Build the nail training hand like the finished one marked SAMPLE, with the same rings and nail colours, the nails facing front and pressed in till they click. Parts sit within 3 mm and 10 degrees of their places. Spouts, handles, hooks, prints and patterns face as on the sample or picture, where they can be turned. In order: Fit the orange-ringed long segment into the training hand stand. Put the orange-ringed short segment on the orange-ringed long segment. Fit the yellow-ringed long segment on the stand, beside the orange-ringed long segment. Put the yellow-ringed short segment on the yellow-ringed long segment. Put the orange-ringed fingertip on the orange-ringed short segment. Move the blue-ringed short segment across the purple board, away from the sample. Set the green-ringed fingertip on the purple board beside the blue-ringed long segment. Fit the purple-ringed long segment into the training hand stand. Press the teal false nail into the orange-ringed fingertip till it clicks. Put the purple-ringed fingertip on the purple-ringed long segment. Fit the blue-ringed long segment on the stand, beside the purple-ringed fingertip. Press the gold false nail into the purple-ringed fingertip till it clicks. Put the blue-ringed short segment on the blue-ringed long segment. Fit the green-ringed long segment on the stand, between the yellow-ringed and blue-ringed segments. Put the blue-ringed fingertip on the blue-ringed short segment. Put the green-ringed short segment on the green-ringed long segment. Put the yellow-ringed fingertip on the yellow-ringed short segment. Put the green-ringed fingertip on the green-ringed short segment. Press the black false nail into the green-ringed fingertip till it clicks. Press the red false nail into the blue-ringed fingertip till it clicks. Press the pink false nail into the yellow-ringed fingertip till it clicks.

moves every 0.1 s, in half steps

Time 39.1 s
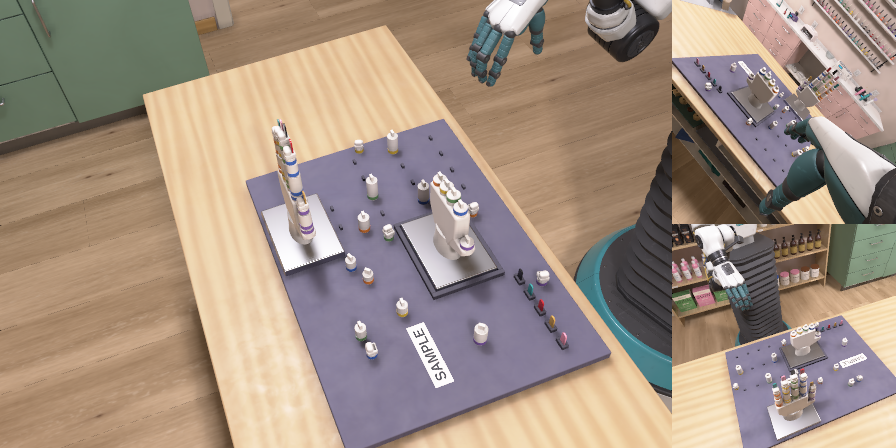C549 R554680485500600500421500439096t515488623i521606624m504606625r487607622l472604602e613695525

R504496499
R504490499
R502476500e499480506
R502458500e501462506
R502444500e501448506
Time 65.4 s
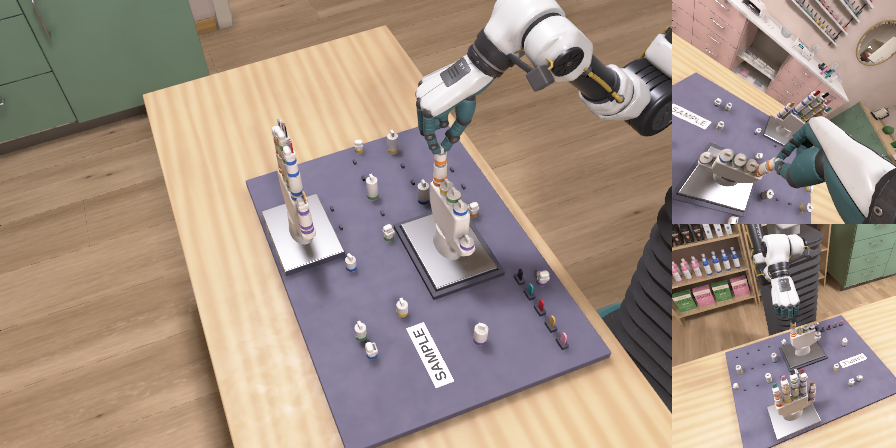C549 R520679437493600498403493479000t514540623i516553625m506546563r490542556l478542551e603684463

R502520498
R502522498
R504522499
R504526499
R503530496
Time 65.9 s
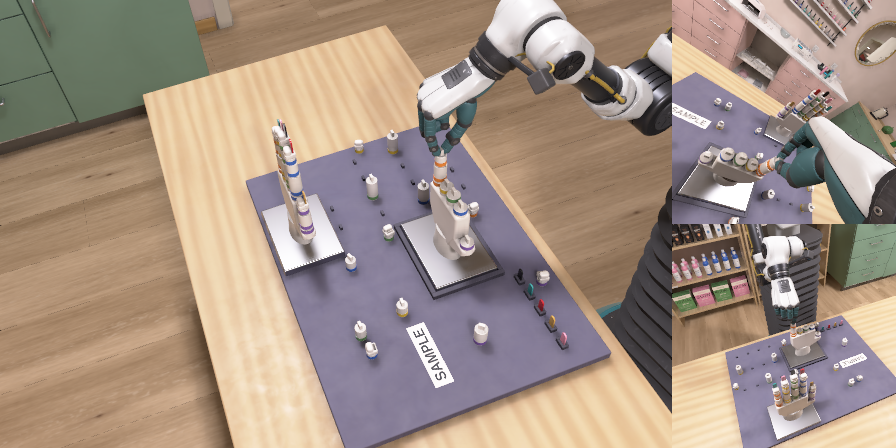C549 R520681437492600498403492479000t514541623i516554625m506546563r490542556l478542551e604685463

R503536496
R503540496
R496500497500500500500
R496500497501500496500
hold
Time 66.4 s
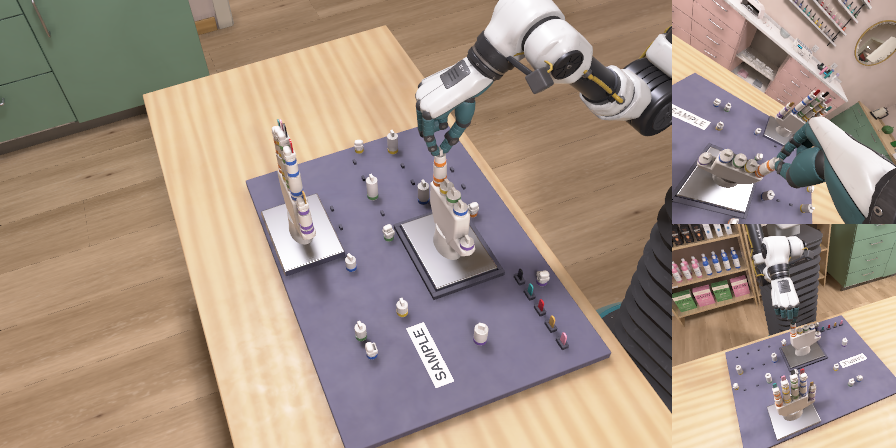C549 R519680437493600497402492479000t514540623i516554625m506546563r490542556l478542551e604685463

hold
hold
hold
R500498498
hold
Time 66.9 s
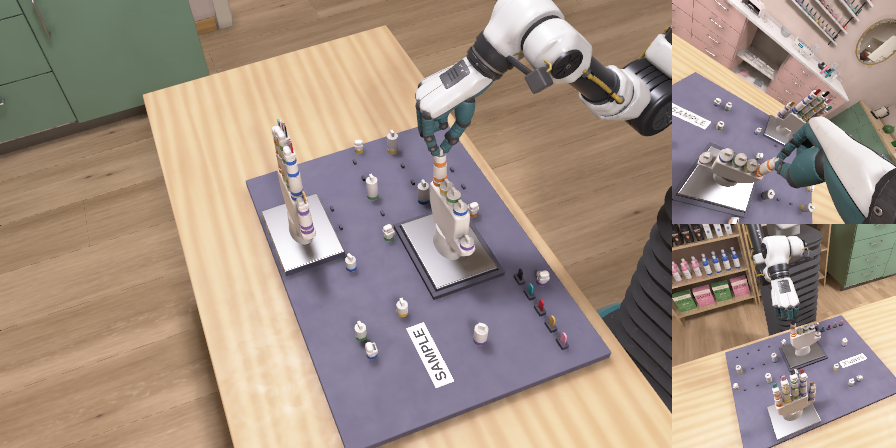C549 R520680437493600498402493479000t514540623i516554625m506546563r490542556l478542551e604685463

hold
R502498498
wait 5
Rt502513495i503486494
Rt500501500i500499500
Rt500498500i499502500
Rt500496500i499504500
Rt500493500i499507499m500500502r500499502l500499501
Rt500491500i499507499m500498504r500500504l500498504
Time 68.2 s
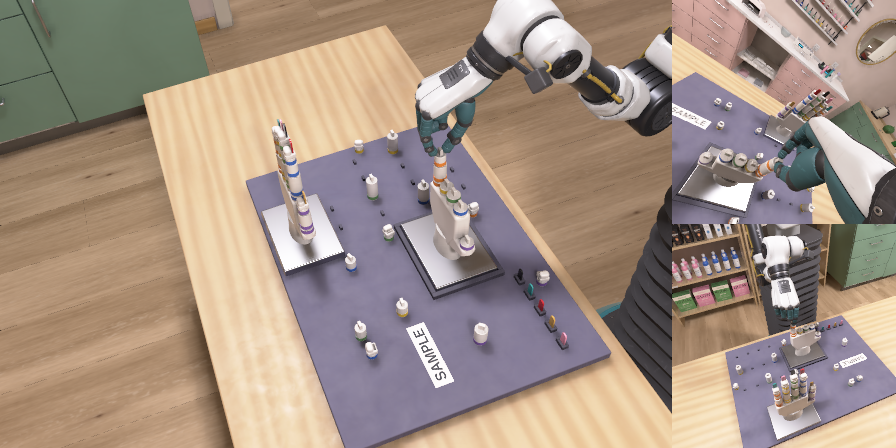C549 R519680437493600498402493479003t514535623i516559625m506545564r490541557l478541551e604685463

Rt501491501i499505500m500498508r500499503l501497504
Rm500499504r500499506l501499505
R502486498t501500501m500500502
R504470499502500500500t500502500m500500502r500499504l500500503
R501464508i500499500r500500502
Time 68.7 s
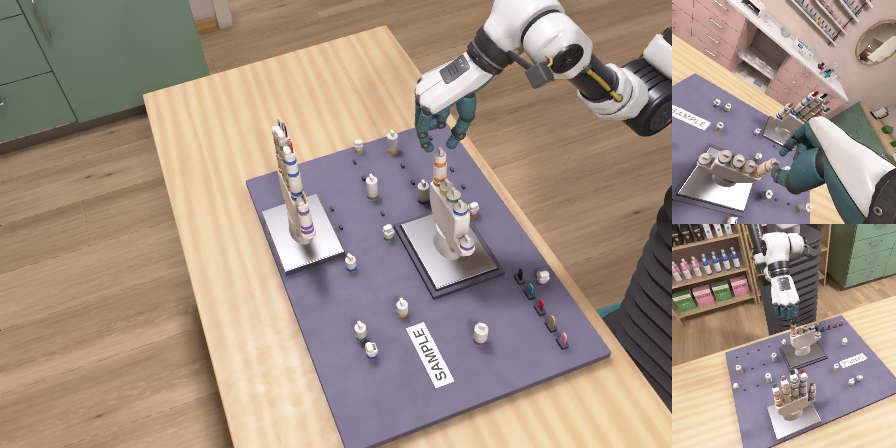C549 R520677437493600498402493479009t515530624i515563625m507543570r490540564l478539558e603684462

R494478527500498498500r500500502l500500502
R487502553t500501500m500500502
R479526576500496498500m500500502l501500501
R476544589500494498500m500500502
R473554591500494498500m500500502
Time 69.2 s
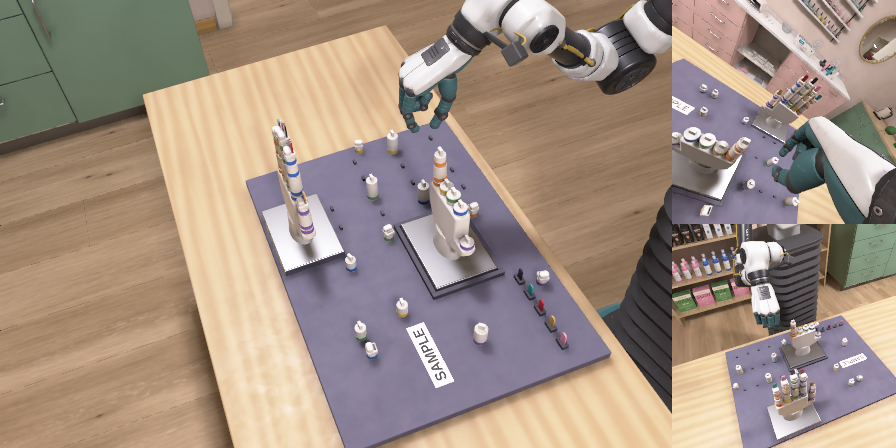C549 R514683455495600498403495476007t515531624i515563625m507543573r490540566l479539559e598682487

R476558588500494498500
R476560586500492498500
R474562583500492498500
R474564585503494496500
R474566585502494498500
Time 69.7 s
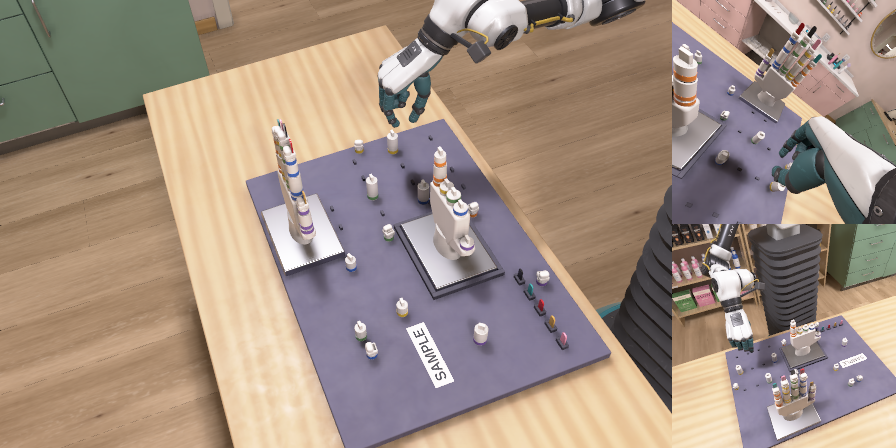C549 R507700478498600499405498470007t515531624i515563625m507543574r490540566l479539559e601671519

R475568581500494498500
R478566570500494498500
R485556550
R492540529
R496520512
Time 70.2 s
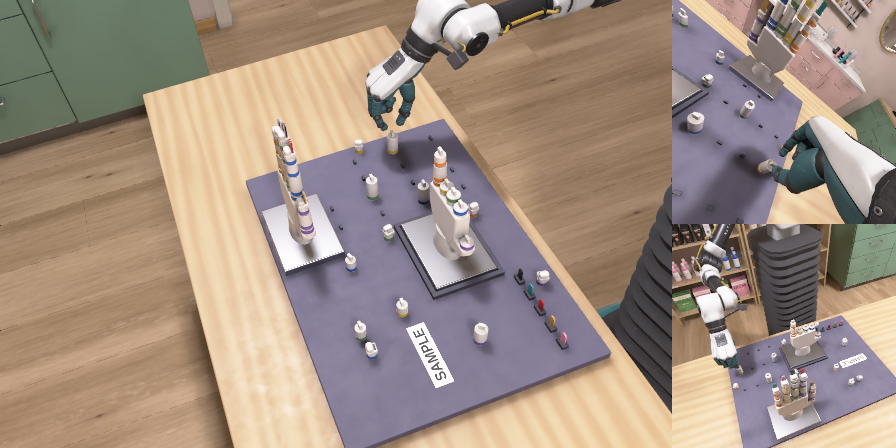C549 R503715492500600499406500466007t515531624i515563625m507543574r490540566l479539559e602667525

hold
hold
hold
R502504498
R500510498
R500514498
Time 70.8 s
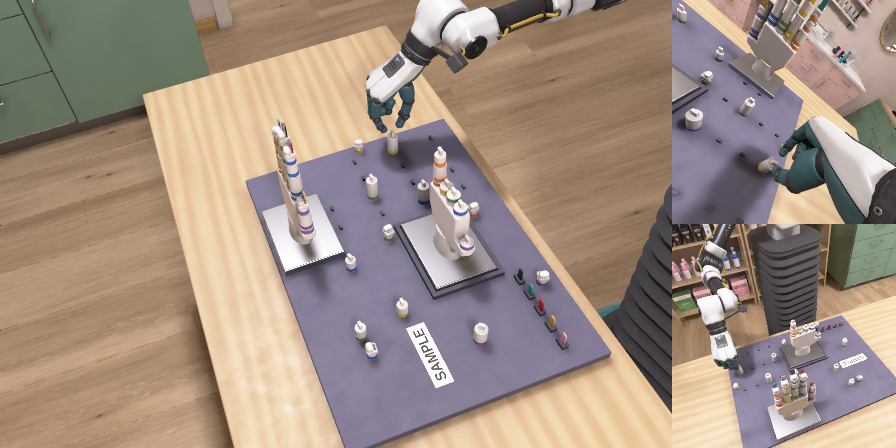C549 R503716492500600499406499467007t515531624i515563625m507543574r490540566l479539559e603668524

R500514498502498500500
R502510498
R502504498500500500500
R502500498
hold
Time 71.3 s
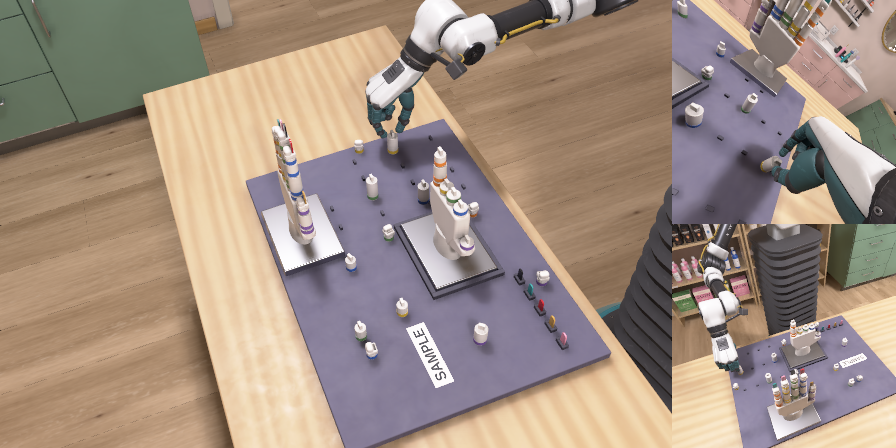C549 R503719492500600500406500466007t515531624i515563625m507543574r490540566l479539559e603670523

hold
Rt500505500i501495500
hold
Ri501495500
Rt500504500i500495500
Rt500504500i500495500
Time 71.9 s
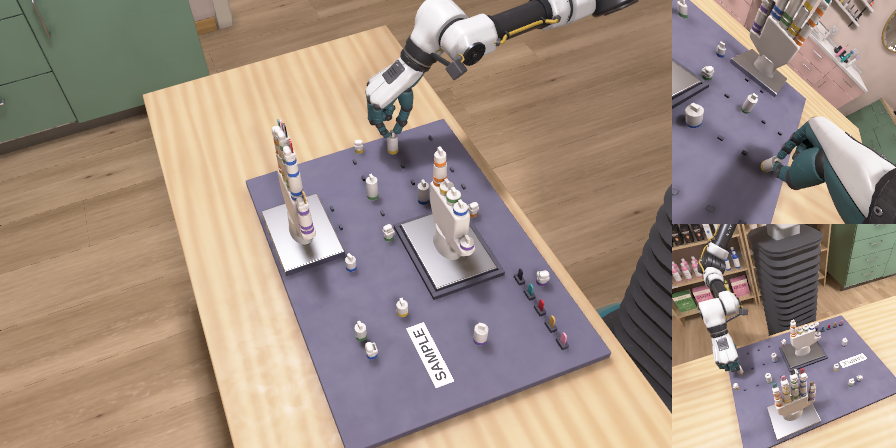C549 R503719492500600500406500466000t515536624i516557626m507543574r490540566l479539559e603670523

Rt499504500i500495500
Rt500501500
Rt501510496i502489495m500500499r500500499l500500499
Rt503519492i504481491m500500497r500500497l500500497
Rt503526488i505477487
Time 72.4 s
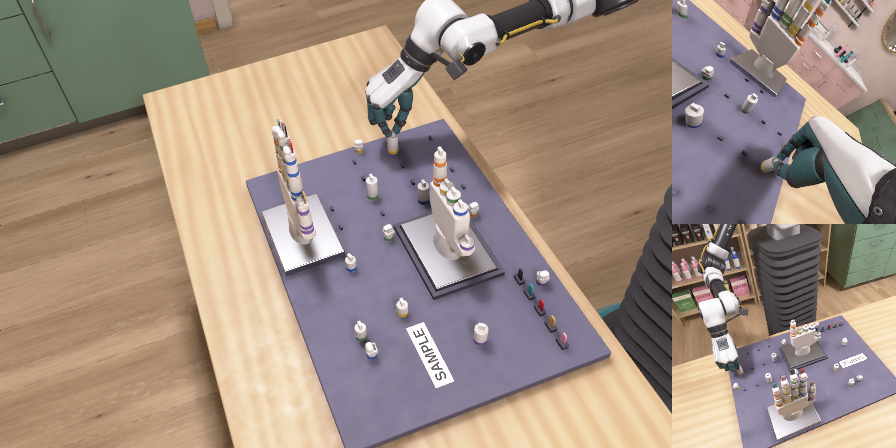C549 R502719492500600500406500466000t515539624i516554626m507543573r490540565l479539558e603670523

R502498498t503524489m500500497r500500497l501501497
Ri505474487m500500497r500500497l501501498
Rt502517493i504481492m500500497l501501498
Rt501510497i502487496m500500497r500500497l500500498
Rm500500497l500500498
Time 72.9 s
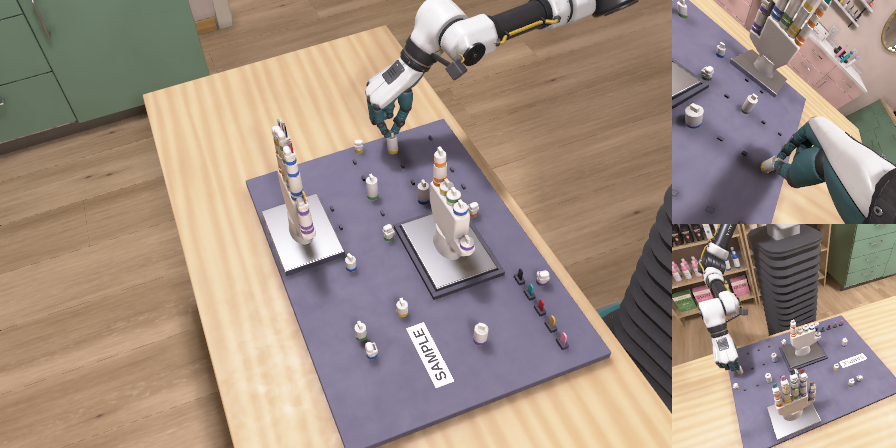C549 R502719492499600500406499466000t515540624i516555626m507543568r490540560l479540554e603670523

R502496498m500500497r500501497l500500498
R502488498i502488495m500500497l500501498
R500478498
R501460496t501512496i502488495m500501498r500501498l500501499
R501446490
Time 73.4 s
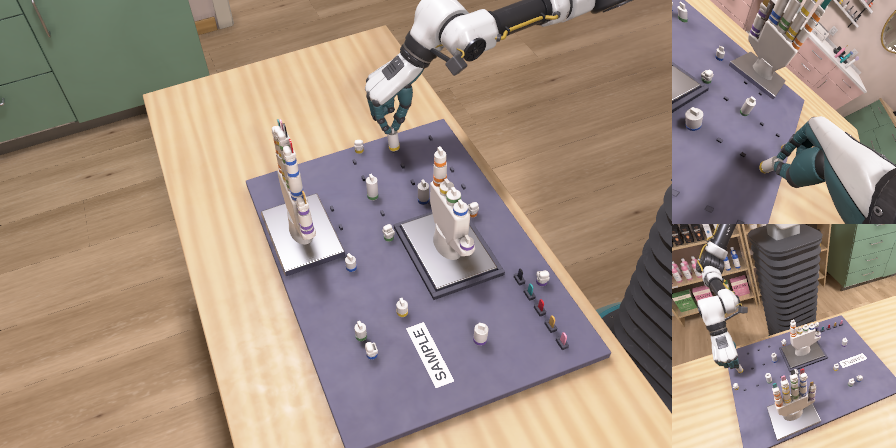C549 R502715492500600500406500466000t515539624i516554626m507544564r490541557l478541552e602668524

R502430468t502513495r500501499
R504422444i502487495m500501499r499501499
R504420426500502502500t502514495
R504426416500504502500i503486495r500501499
R502430411t503515494i503485494
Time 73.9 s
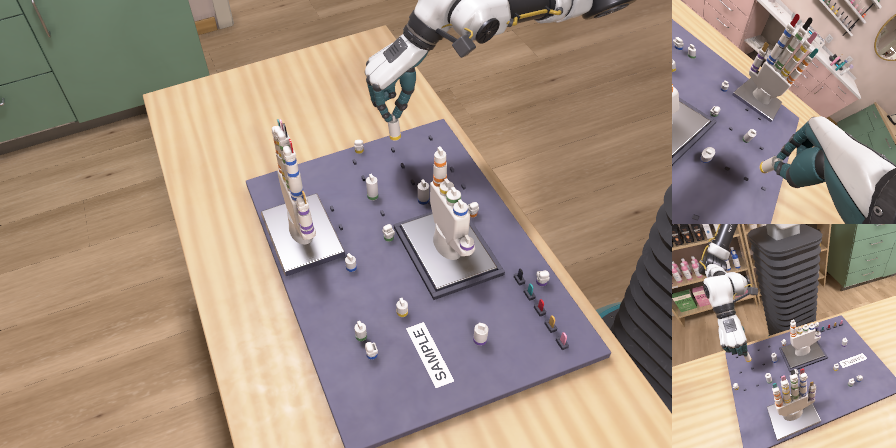C549 R503697478499600500405499467000t514539624i516554626m507545563r490542556l478542551e598670518

R502430409500504500500t503516494i503484493r500501500
R504432410500504502500i502483493
R506436410500504502500t503517493
R509438408500504502500i501482492
R513438407500504502500t502517493i499482491
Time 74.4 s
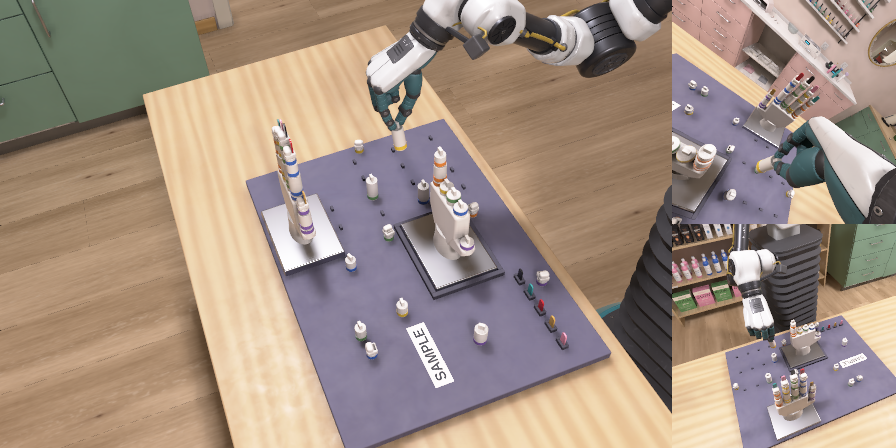C549 R504681455497600499404497471000t515539624i521554626m507545563r490543556l478542551e590677487

R517442403500504502500t502518493i499481491
R523446404500504502500
R535458406500504502500t504519492i501481491
R549468410500504502500t505520492i501481491
R556486429
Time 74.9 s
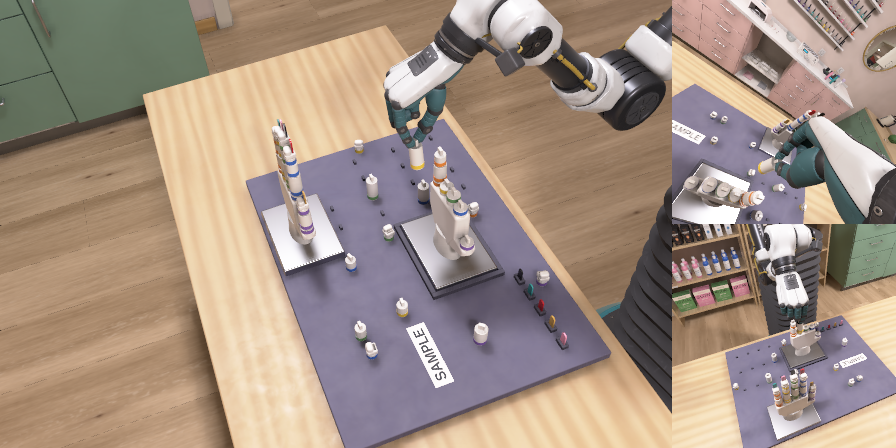C549 R511669430495600499403495474000t513539624i519553625m507545563r490543556l478542551e592675454

R557502453t505521492i501480491
R547520494t505522491i502479490
R534532529t505523490
R523536541t506524490i503479489
R515534534i503478489
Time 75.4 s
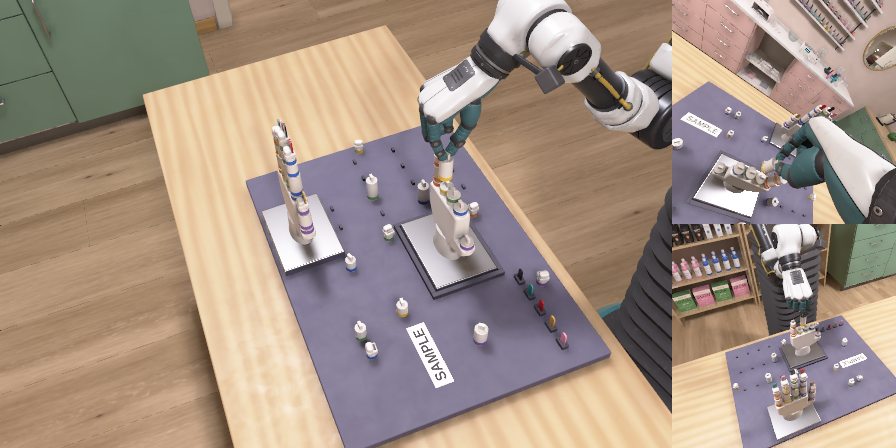C549 R521675429495600499403495475000t512539624i517552625m507545563r490543556l478542551e602681452

R508520517t506525489
Ri504478489
hold
R504496499
hold
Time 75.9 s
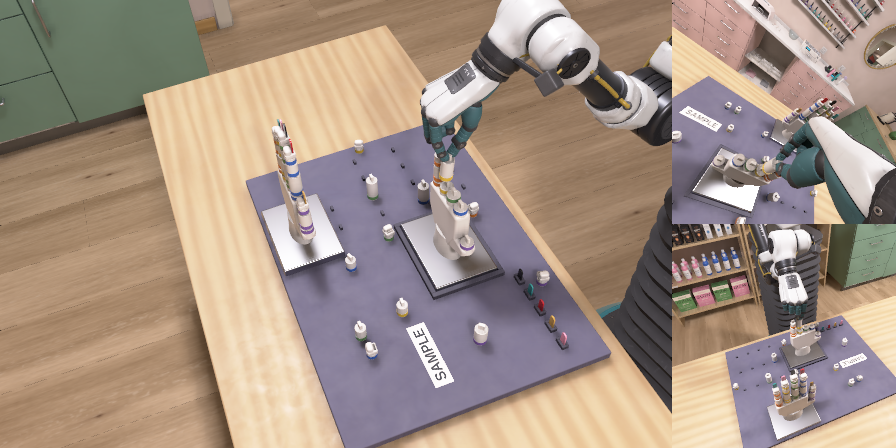C549 R522678432495600499403495475000t512538624i517552625m507545563r490543556l478542551e604683455

hold
hold
R502498498498502500500
R500498498496510497500
R500500500493520495500
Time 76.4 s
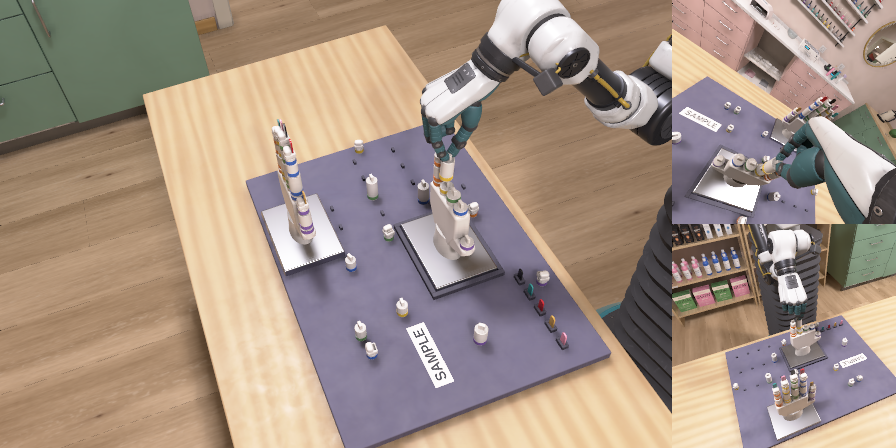C549 R521678432496600498403496478000t512538624i517552625m507545563r490543556l478542551e604683455

R500498500493526495500
R500500500492524497500
R502502500494516497500
R504506501
R504508501500496500500
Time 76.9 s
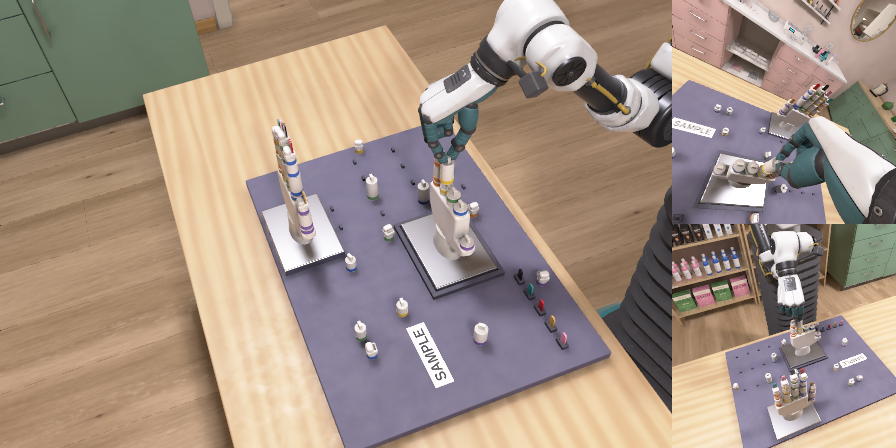C549 R521679432499600492400498494000t512538624i517552625m507545563r490543556l478542551e604683454

R502508498502488500500
R504510499502484500500
R504514499500486500500
R504520499500490498500
R504524499
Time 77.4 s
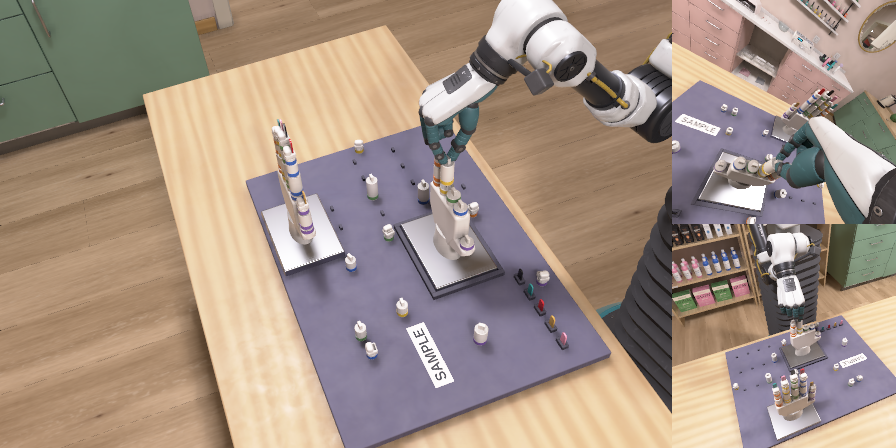C549 R521679432498600492401497484000t513538624i517552625m507545563r490543556l478542551e604683458

R504528499
R502524498
R504524499
R504526499
R504530499
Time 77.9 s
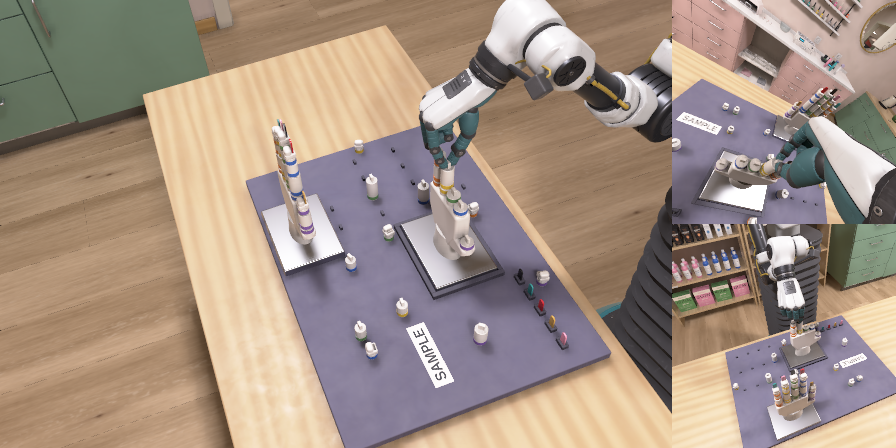C549 R521682432498600492401496484000t513538624i517551625m507545563r490543556l478542551e605684459

R504536499
R504540499
R496500497500500500500
hold
hold
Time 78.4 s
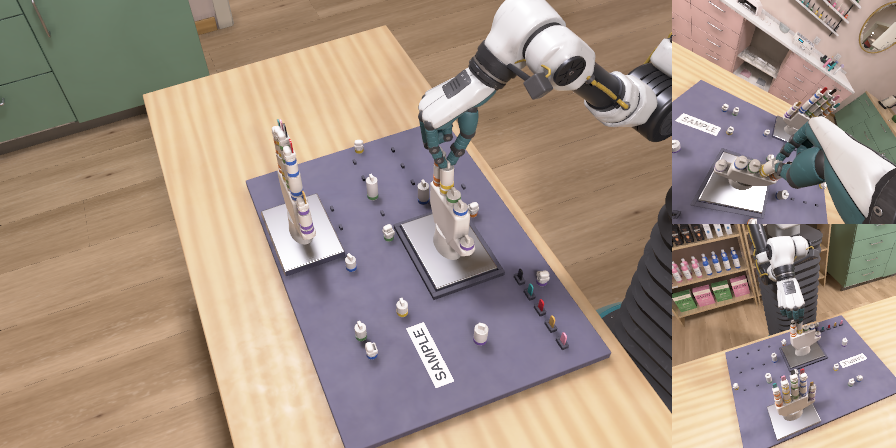C549 R521682432497600491401496484000t513537624i517551625m507545563r490543556l478542551e605684459

hold
hold
hold
R500498498
R500498498500500500500
hold
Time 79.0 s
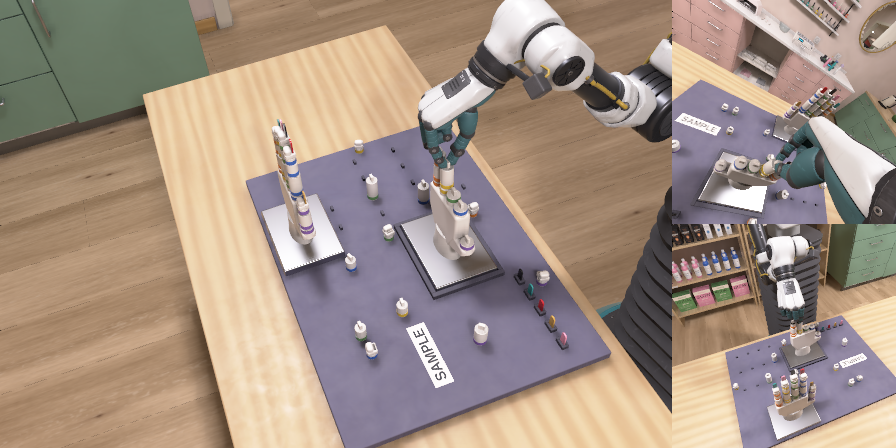C549 R521682432498600491401496484000t513537624i517551625m507545563r490543556l478542551e605684459

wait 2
Rt503514495i502489495
Rt500499500i500499500
Rt500498500i500502500
Rt500496500i499504500
Rt501493500i499509500m500499503r500499502l500499501
Rt502493500i498509500m500499506r500500504l500499504
Rm500497506r500499504l500499503
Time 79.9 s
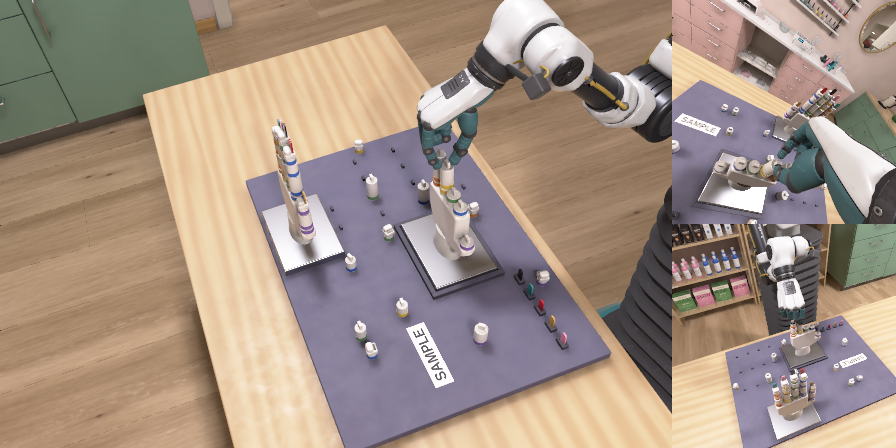C549 R521682432497600491401496484006t513531624i517559625m507544566r490542558l478541553e605684459

Rt502497500m500499506r500497504l501499505
R502486498m499501504r500497504l501499504
R503470496t501501500m499501504r500499505l501499504
R496462485t500503500l500500502
R486470470m500500502r500500502
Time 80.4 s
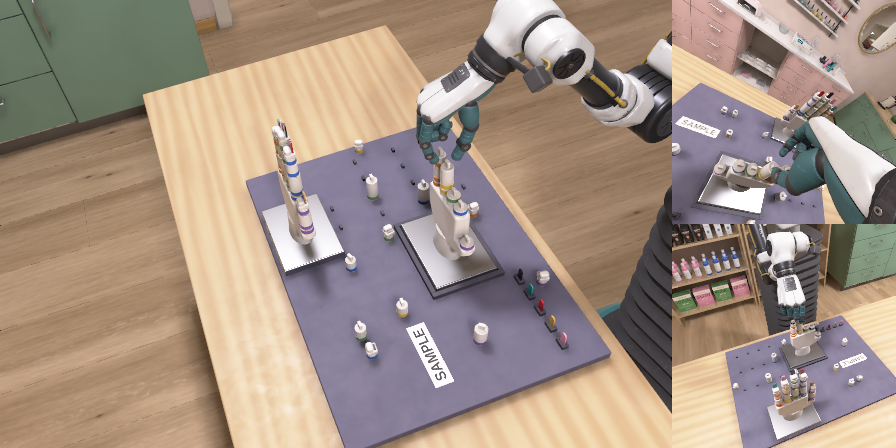C549 R520678431497600491401496484009t515529624i516562625m506544573r490540565l479539559e602682456

R475490450502498500500r500500501l500500501
R461508430504496501500
R455524417504496501500
R454536413504496501500
R456550421504496501500
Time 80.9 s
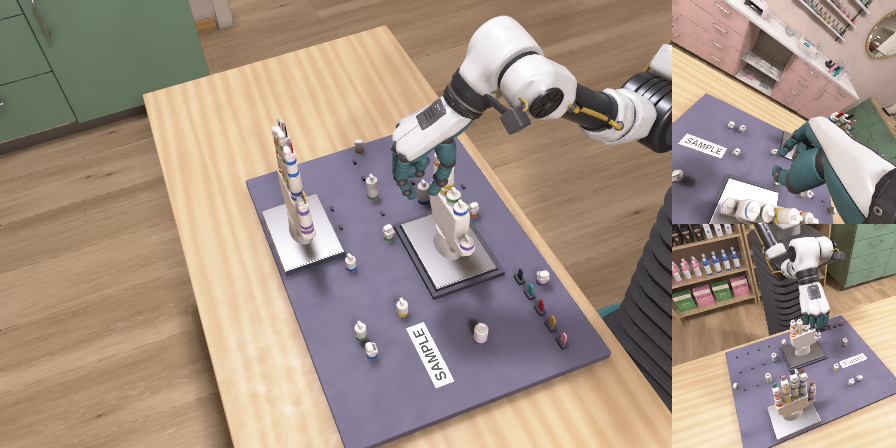C549 R510681414498600494402497481007t515531624i516562625m506544574r490540566l478539560e599675443

R461564430
R469576443504498503500
R478590455504496503500
R484596468504496503500
R491600479502496500500
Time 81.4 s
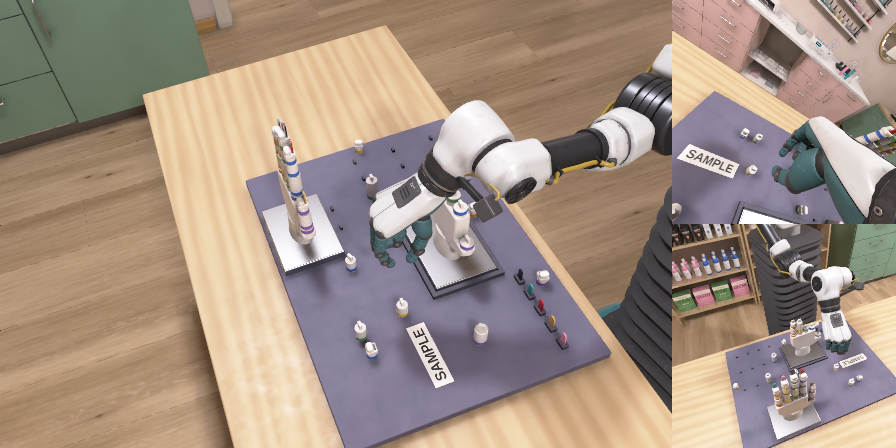C549 R502702400498600498403498478007t515531624i516562625m506544574r490540566l478539560e597671438

R496592487502498500500
R501576496
R502546500500500502500
R504520501
hold
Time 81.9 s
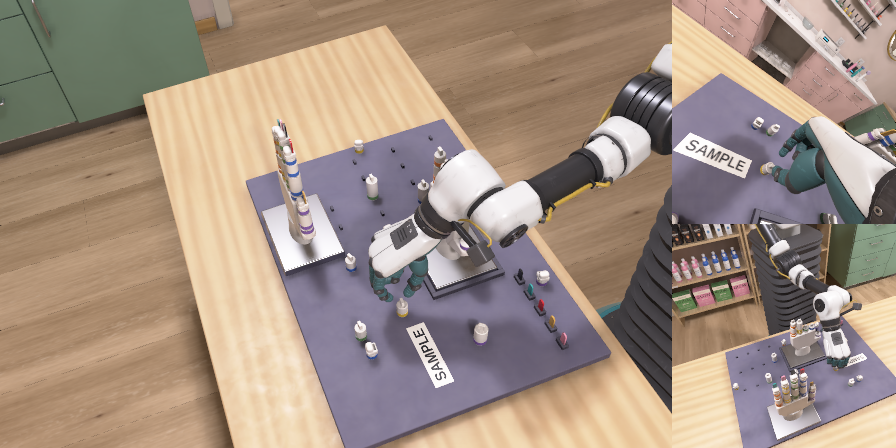C549 R501719398498600499403498477007t515531624i516562625m506544574r490540566l478539560e598672439

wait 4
R502494500
hold
hold
R502496500
hold
hold
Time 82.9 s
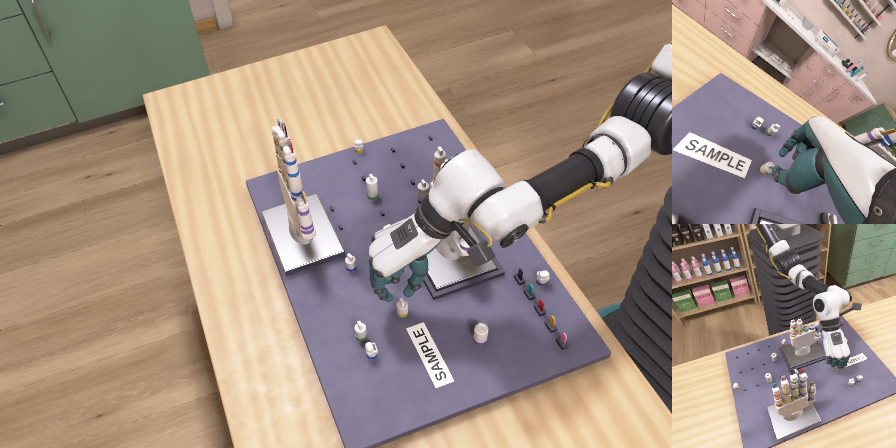C549 R501718398498600499403498477007t515531624i516562625m506544574r490540566l478539560e598672439

R504504501502496500500
R504512503502494498500
R504516503
R502512500
R504510499
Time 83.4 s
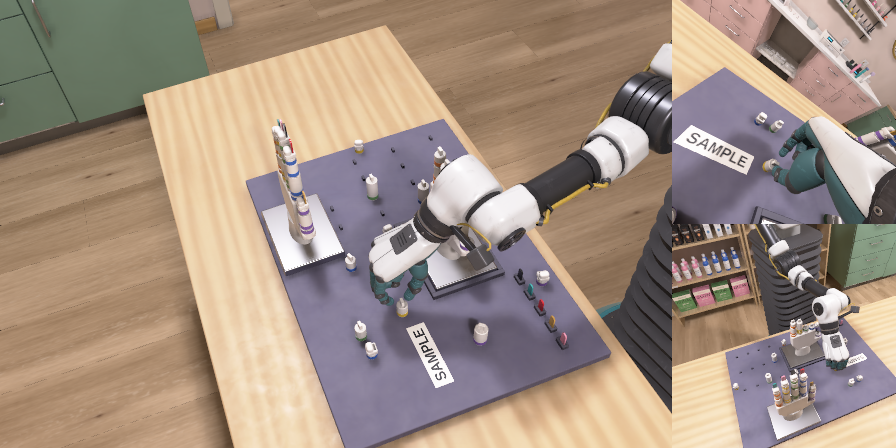C549 R501722399499600500403499474007t515531624i516562625m506544574r490540566l478539560e597672440

R504506499
hold
R502498500
Rt500504500i500497500
hold
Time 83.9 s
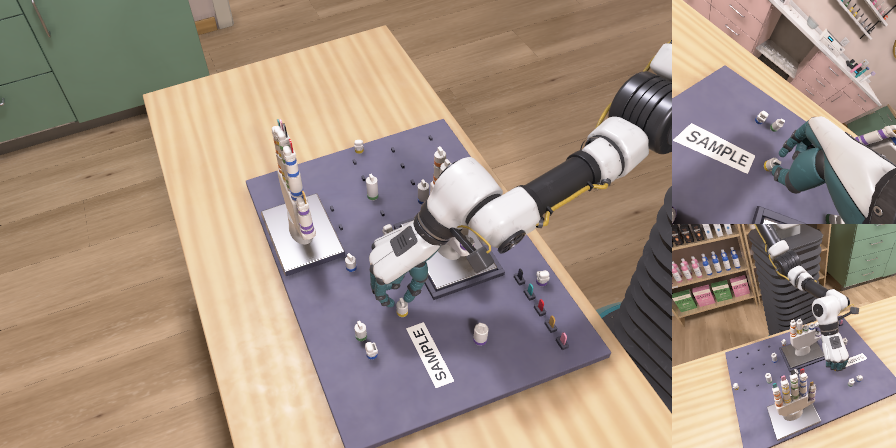C549 R501723399499600499403499474005t515533624i516561625m506544574r490540566l478539560e597672440

Rt500504500i500497500
Rt499504500i500497500
Ri500497500
Rt500504500i501497500
Rt500504500i500496500
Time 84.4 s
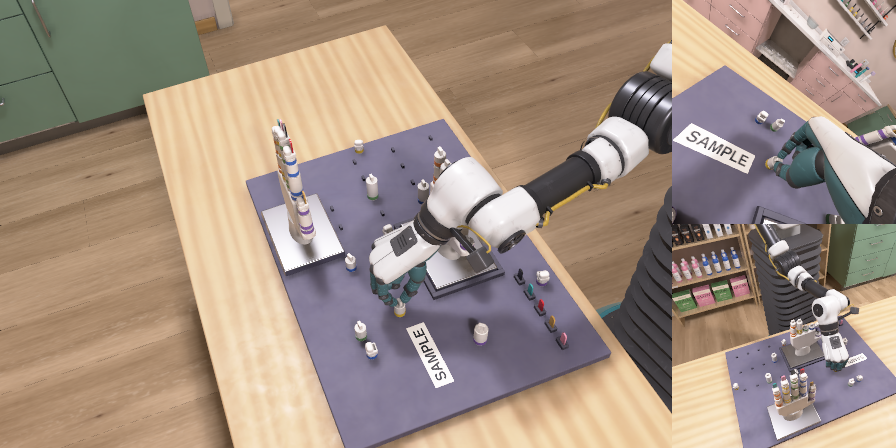C549 R501723399499600499403499474000t515538624i516557625m506544574r490540566l478539560e597672440

Rt500504500
Rt501504499i501496499
Rt502513495i503487495m500500498r500500498l501500498
Rt503522490i504479490m500500497r500500497
Rt503523489i504477489m500500497l501500497
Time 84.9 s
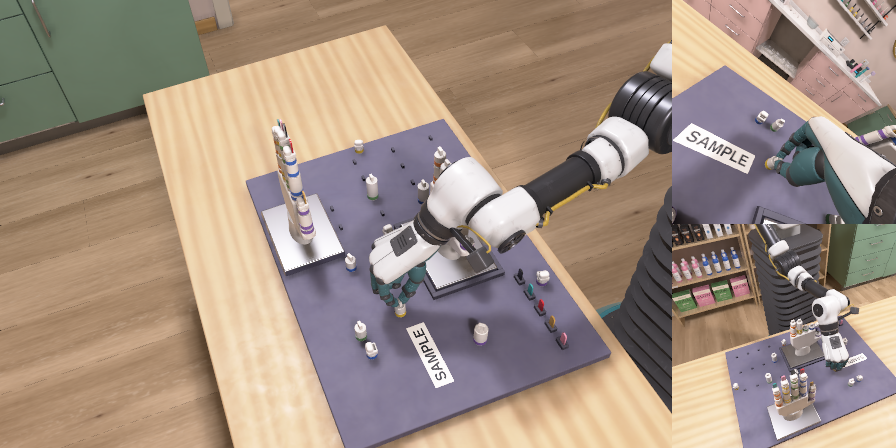C549 R501723399499600499403499474000t515541624i517555625m506544572r490540564l479539558e597672440

R504492499t503524489i504476488m500500497r500500497
R504474499t503523490m500500497r500500497l501500497
R504450501m500500497r500500497
R504424503m500500497r500500497l500500498
R505406507500500502500m500500497r500501497l500500498
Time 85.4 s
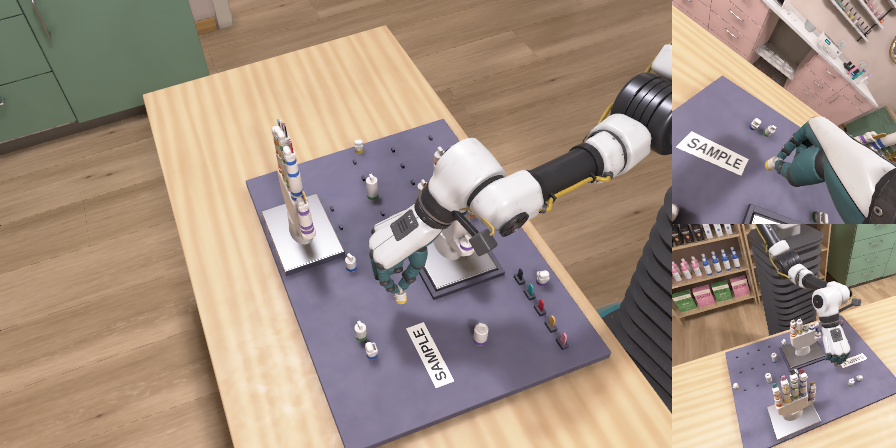C549 R501712399499600499403499474000t514541624i516555625m506544567r490540560l479539554e598672439

R509396511498502502500
R515396520498502502500t504523490m500500497r500501498l500501498
R522398529498502502500
R527404540498502502500
R533412553498504502500m500501498r499501499l500501499
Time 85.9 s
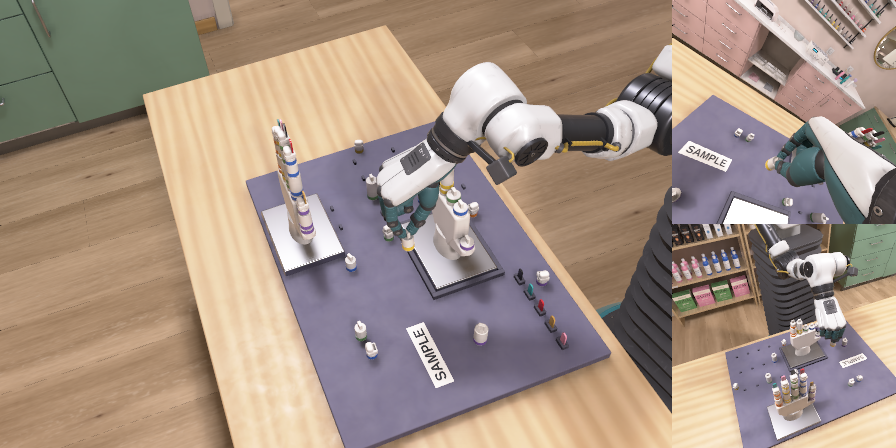C549 R506687407496600497403496476000t514541624i516555625m506544564r490541557l479540552e598673440

R540422564498504502500
R544436573498502502500
R548444575498502502500r500502499l500501499
R548456575500502502500
R545464571
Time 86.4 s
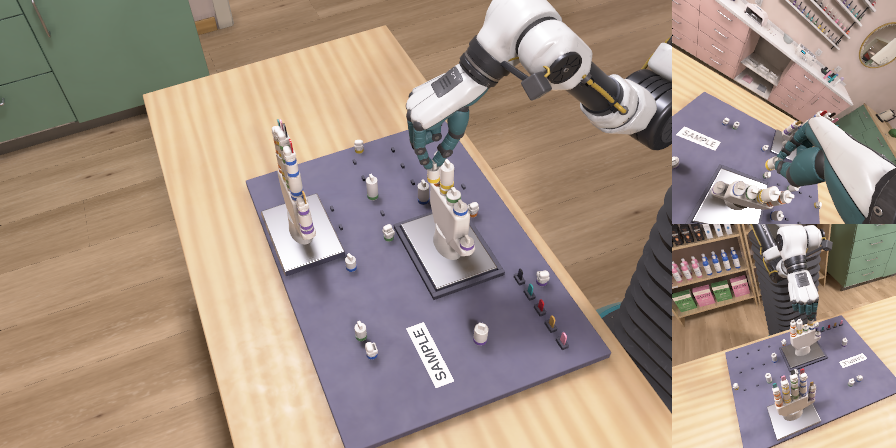C549 R517672425494600495403493479000t514541624i516555625m506545563r490543556l478542551e600678448

R533482555500502500500
R523496538
R514502518
hold
hold
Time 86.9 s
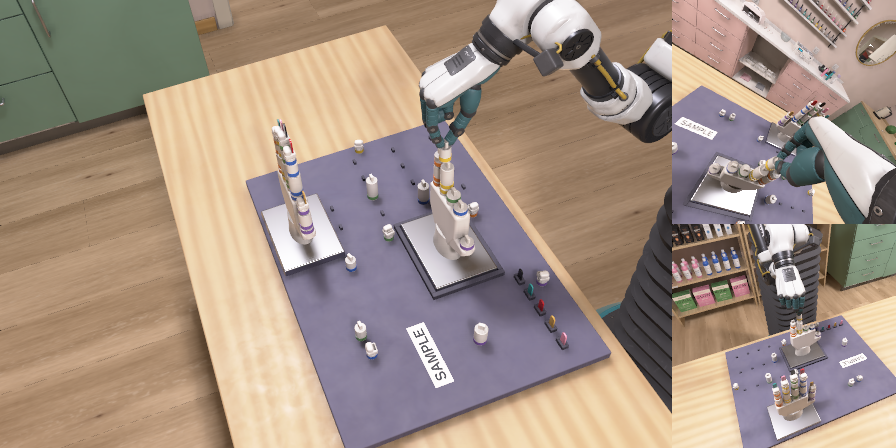C549 R521672432494600494402493479000t514541624i516555625m506545563r490543556l478542551e601681455

hold
hold
hold
R506496499502498500500
R508496497504496501500
R506500497
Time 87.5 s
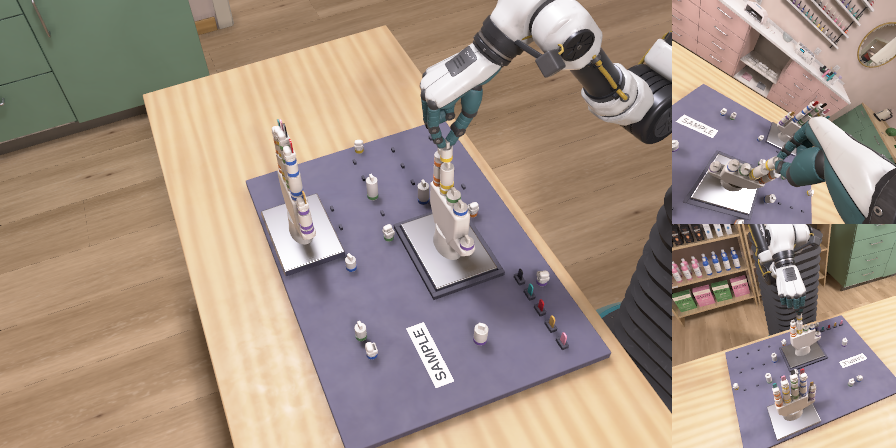C549 R521672432494600496403493478000t514541624i516555625m506545563r490543556l478542551e601681455

R504502499
R504506501
R504506501
R504508499500502500500
R505508497
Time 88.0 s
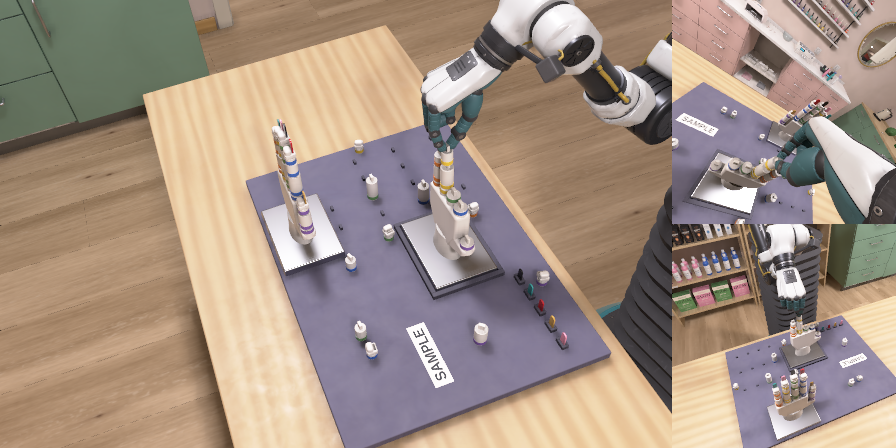C549 R521673432494600496403493478000t514541624i516555625m506545563r490543556l478542551e602682455

R505508497502504502500
R505512497
R505514497
R502518498t506523490
R502520498
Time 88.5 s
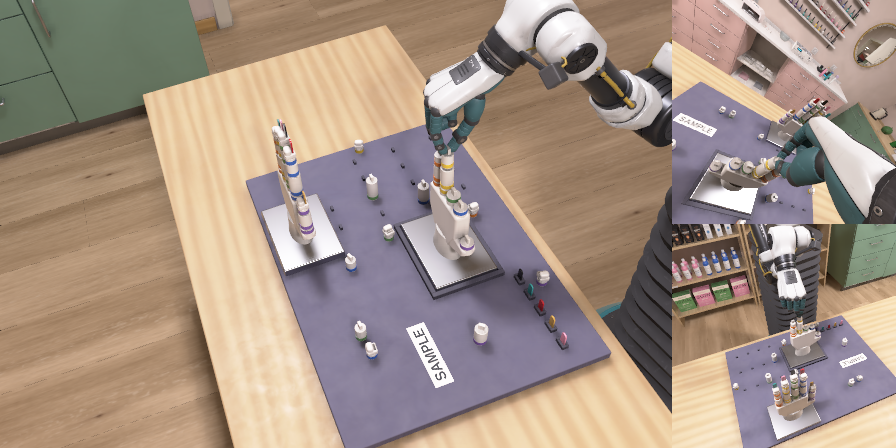C549 R522675432492600497402491480000t514541624i516555625m506545563r490543556l478542551e604683454

R502522498
R503522496
R503524496
R503530496t504523490
R503534496
